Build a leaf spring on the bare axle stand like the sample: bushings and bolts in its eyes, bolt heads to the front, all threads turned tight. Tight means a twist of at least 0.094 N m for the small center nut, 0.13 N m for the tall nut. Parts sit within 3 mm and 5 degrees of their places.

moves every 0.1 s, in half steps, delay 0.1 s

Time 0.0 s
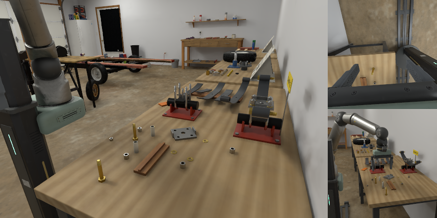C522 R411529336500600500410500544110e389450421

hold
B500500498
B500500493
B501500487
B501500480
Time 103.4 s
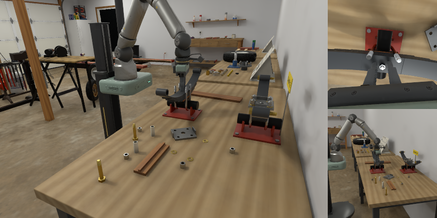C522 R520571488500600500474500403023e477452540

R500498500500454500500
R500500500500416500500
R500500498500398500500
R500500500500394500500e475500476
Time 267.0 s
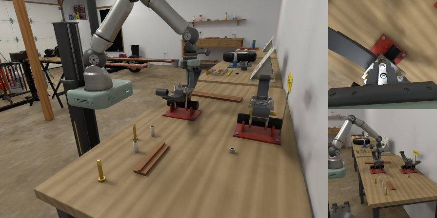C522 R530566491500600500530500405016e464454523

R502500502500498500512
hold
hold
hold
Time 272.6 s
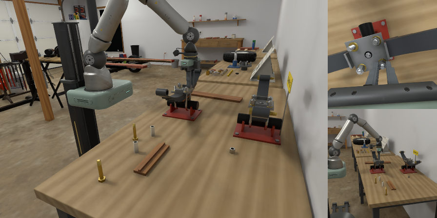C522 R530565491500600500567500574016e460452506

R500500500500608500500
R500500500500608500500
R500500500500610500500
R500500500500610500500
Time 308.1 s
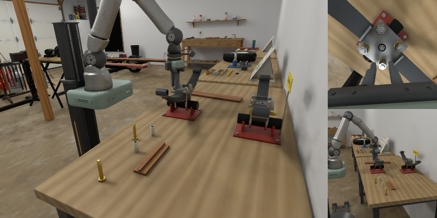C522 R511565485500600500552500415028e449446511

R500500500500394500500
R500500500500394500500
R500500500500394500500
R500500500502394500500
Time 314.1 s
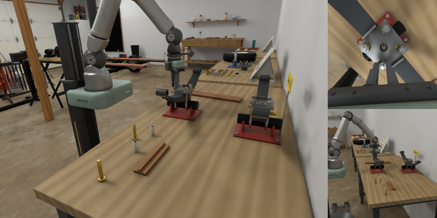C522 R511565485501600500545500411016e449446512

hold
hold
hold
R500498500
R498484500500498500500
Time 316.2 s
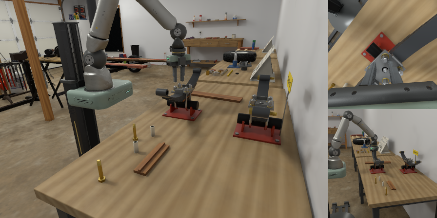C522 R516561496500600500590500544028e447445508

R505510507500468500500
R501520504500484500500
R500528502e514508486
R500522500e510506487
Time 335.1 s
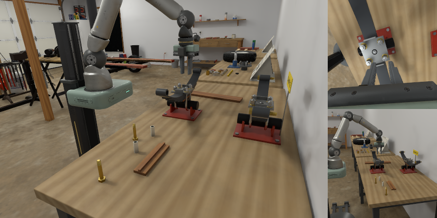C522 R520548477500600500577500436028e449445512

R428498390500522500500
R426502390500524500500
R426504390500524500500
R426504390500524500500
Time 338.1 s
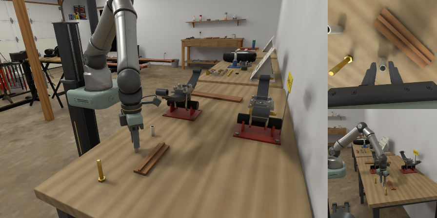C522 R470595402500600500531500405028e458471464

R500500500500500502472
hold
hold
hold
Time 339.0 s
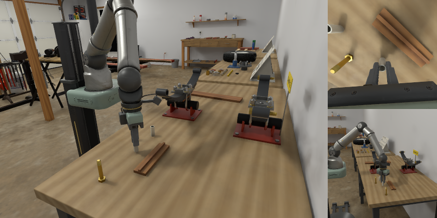C522 R470590402500600500530500405016e458469466

R467438451500528500500
R456444429502540500500e479502479
R444454413502550500500e479518463
R439460406500554500500e482528457
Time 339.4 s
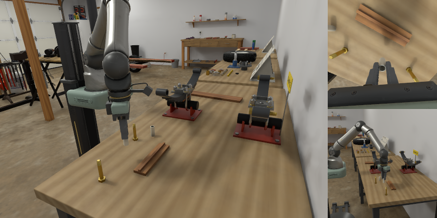C522 R460578387500600501501501400016e453469461

R443462410500552500500
R449468422500546500500
R457480435498538500500
R472498457498524502500
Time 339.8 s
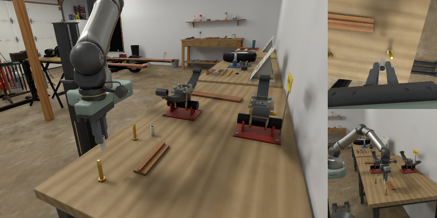C522 R449571370501600500467501406016e450476452

R487514478500512502500
R495514491500504500500
hold
hold
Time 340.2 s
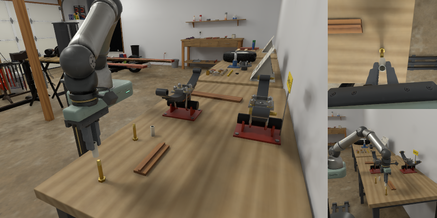C522 R447573367500600500462500408016e449479450

hold
R506512499
R510526500
R508536499
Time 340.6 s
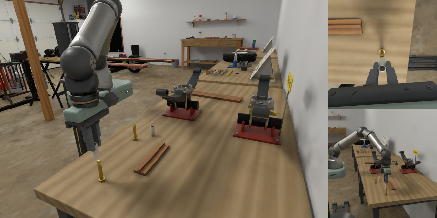C522 R448575366500600500462500408016e449479449

R504542501
R500554500
R500560500498500500500
R500554500
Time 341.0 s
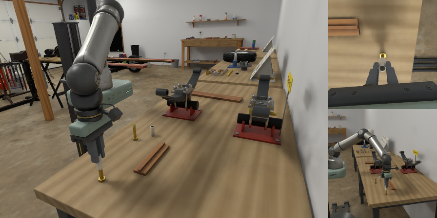C522 R448587366500600500462500408016e451485446

R500540500
R500524500
hold
hold
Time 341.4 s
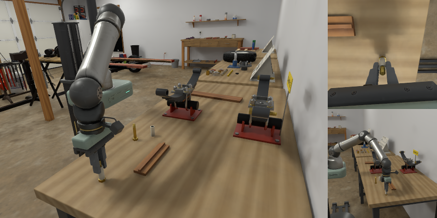C522 R449593366500600500462500408016e451488445

R500500500500500500515
hold
hold
hold
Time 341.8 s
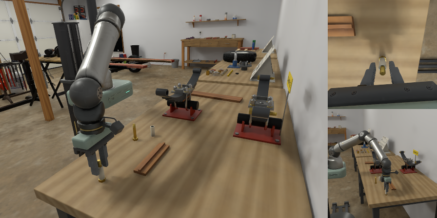C522 R449593366500600500462500408031e451488445

hold
R500502500495500491500
R502506498491500478500
R502510498486500461500
R504514499479502448500
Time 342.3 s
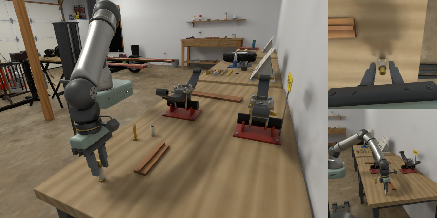C522 R449594366512599495462500408031e448486444

R502510498476502442500
R502508498475500440500
R502506498473500437500
R500504500475500440500
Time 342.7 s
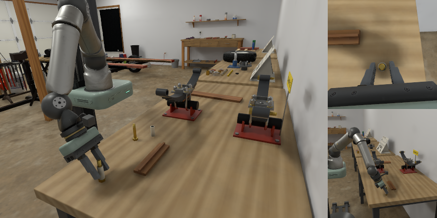C522 R450596366552583478461500408031e422479439

R500502498477500448500
R500502498482500457500
R500512500490500472500
R498520500496502487500
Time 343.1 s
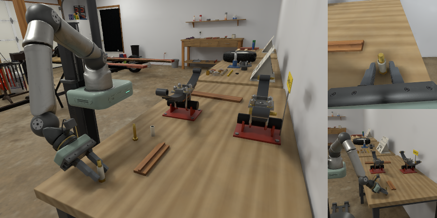C522 R449597366576556468461500408031e396487434

R502514500
R500504500498500500469
hold
hold
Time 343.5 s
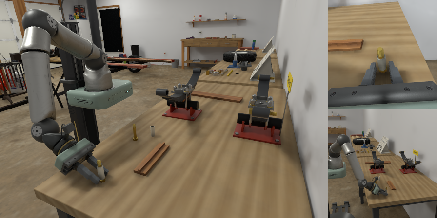C522 R450600366578553466460499408018e393492432

hold
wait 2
R500480502502500500500
R503458509503500505500
R511438532508500515500
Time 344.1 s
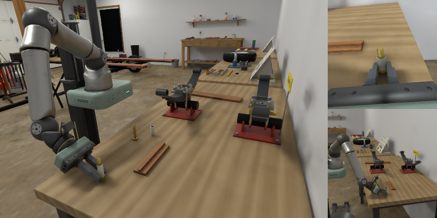C522 R450597366577554467460500408018e393490433

R519430560514500528500
R526436583520500541500
R530446598523500548500
R529452600523500550500
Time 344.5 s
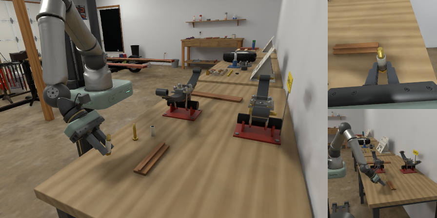C522 R454583381562574474460501408018e405469445

R526452595523500548500
R525454591523500546500
R525454591521502546500
R525452591521502548500
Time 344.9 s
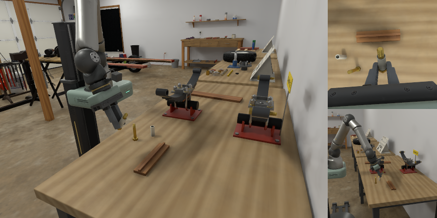C522 R461571404529595490459502409018e432451472

R524448597523502550500
R525444601523502552500
R525440605524502554500e541492563
R525440605524502554500
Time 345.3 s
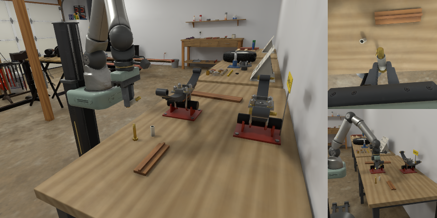C522 R466559426491599506457502410018e444447489

R525442601522500554500
R524456593521500550500
R519492574518502539500
R513524550514502528500
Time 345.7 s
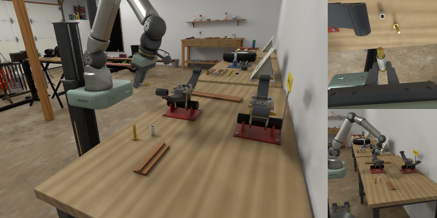C522 R471551445459589520456500410018e453450496

R508538527508500515500
R504536511
R499520504
R500506500500500500500
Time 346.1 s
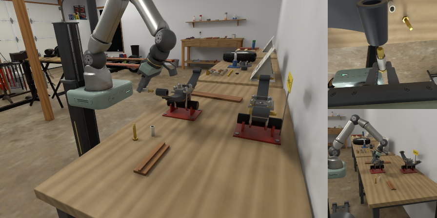C522 R472558449453585523456500410018e459454495

hold
hold
hold
R513498496
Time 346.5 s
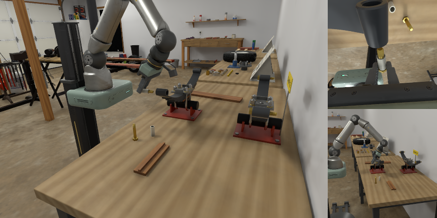C522 R472558449452585523456500410018e459454495

R526500490
R528500488
R522500489
R520500491
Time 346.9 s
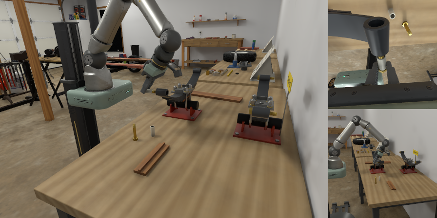C522 R477558446452585523456500410018e462457493

R522500491
R522500491
R520500489
R518500489
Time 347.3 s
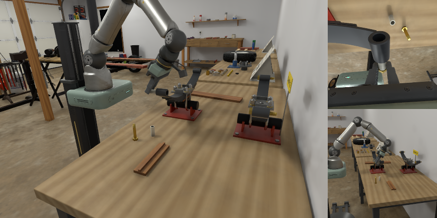C522 R481558445452585523456500410018e464459492

R518500491
R515500494
hold
hold
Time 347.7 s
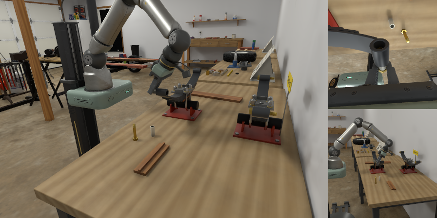C522 R484558443452584524456500410018e466461491

hold
R500500500500500500500
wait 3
R500500500500500500511
hold
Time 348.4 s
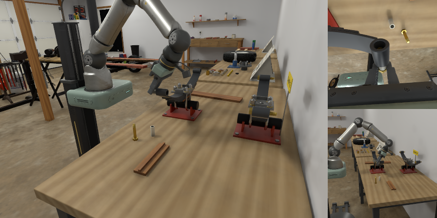C522 R484558443452584524456500410018e466461491

hold
hold
R496500501498500498500
R487500506497500493500
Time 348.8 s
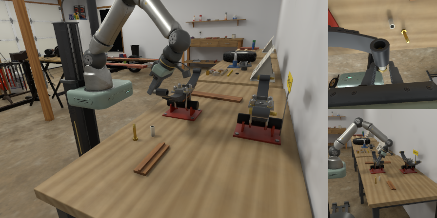C522 R484558443452585523456500410029e466460491

R478500511494500487500
R482500509486500474500
R487500506480500459500
R487498506476500448500
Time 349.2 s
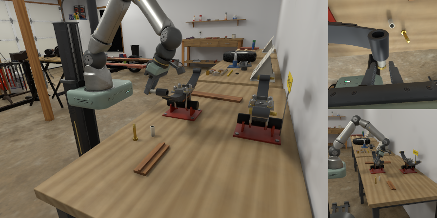C522 R481558445462591518456499410029e459454495

R487498504475500450500
R491496505481500463500
R496498501487500478500
R500498500494500489500
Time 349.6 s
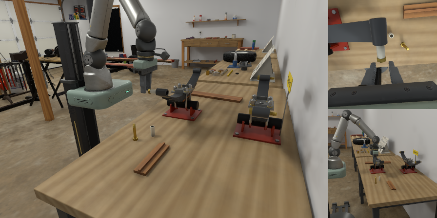C522 R478558446495600502456500410029e439443502

R500500500499500496471
hold
R500500500
hold
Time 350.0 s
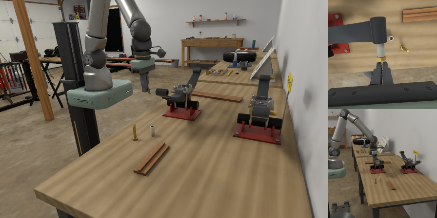C522 R478558446501600499456500410000e436441503

R505500497
R513500492
R522500489
R526500488
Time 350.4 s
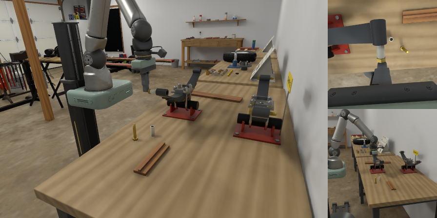C522 R479558445501600499456500410000e437442502

R530500486500500500500
R530502486
R528502490
R522500491
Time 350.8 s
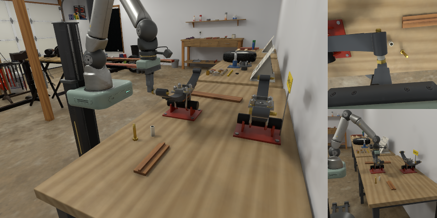C522 R484558443499600500455500411000e442444501

R515500494
R511500496
hold
hold
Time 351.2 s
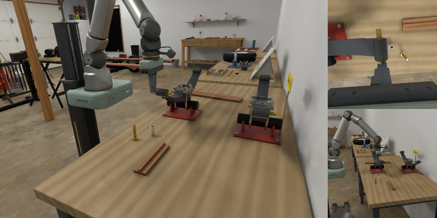C522 R486558442499600500455500410000e444445500

R507478497
R505454495
R502432488
R500426486
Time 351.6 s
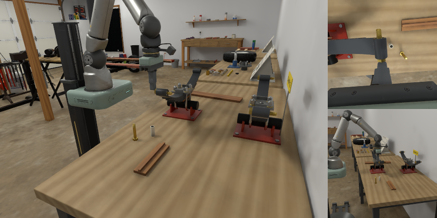C522 R486551441500600500456500410000e440443502

R494440489500496498500
R495460493503490496500
R497490491507476493500
R496512489512460488510
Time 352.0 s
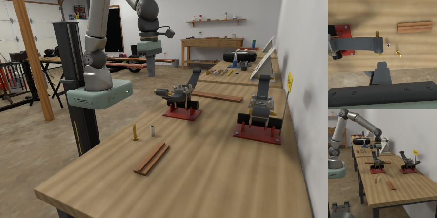C522 R486540439501600501459501409000e435441503

R494524485513448484507
R492526483513440478500
R492528483512438475505
R493528481510438473512
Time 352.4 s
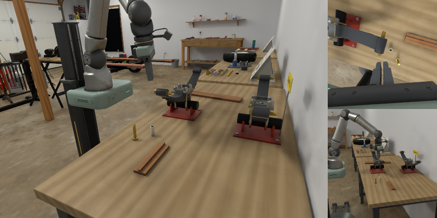C522 R484545436513598514502514401004e437443494

R492530483507438469500
R491538482505440466505
R492556483503442468500
R494576483503446468505
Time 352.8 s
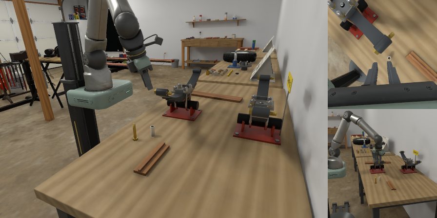C522 R483551432524593526543514411021e437446485

R494590487500458474500
R493596491499472480500
R499594496500482488500
R498588498499490494503
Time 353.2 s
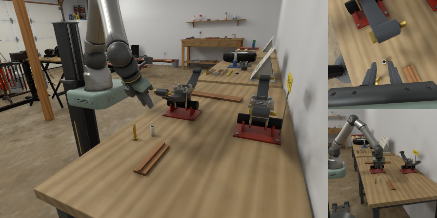C522 R481570429532588536571503430026e440456469

R498570500499496496500
R498548500
R500524498
hold
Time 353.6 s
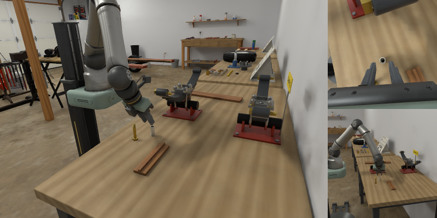C522 R481587429534586538574500433029e444465460

R500500500
R500500500500498500500
hold
R500500500500500500500
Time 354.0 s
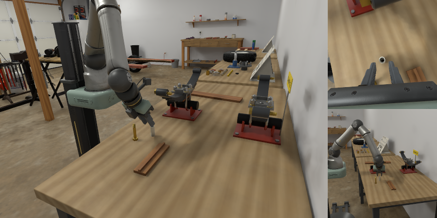C522 R481587429533586538575500434029e444465459

R500502502
R505514507
R510528512
R512530514
R510524512
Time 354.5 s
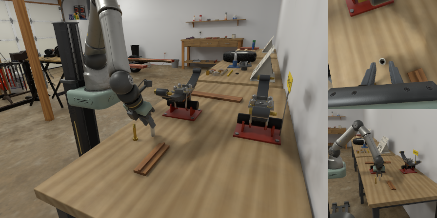C522 R483591431533586538575500433029e445467458

R505514505
R502506502
hold
hold
